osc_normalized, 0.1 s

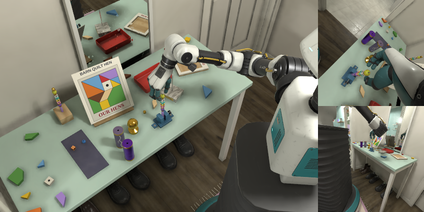R 432 -327 991, -4 -11 -99, 64 76 -10, 27, tips 15 26 124, 24 68 126, 6 68 126, -10 41 64, -21 39 57. Base. Camera 353 547 2019, 7 -62 -78, -100 -8 -2

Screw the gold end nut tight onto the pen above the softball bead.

[0.003, 0.000, 0.060, 0.000, 0.000, 0.000, 0.43, 0.000, 0.000, 0.000, 0.000, 0.000, 0.000, 0.000, 0.000, 0.000, 0.000, 0.000, 0.000, 0.000, 0.000, 0.000, 0.000, 0.000, 0.000]
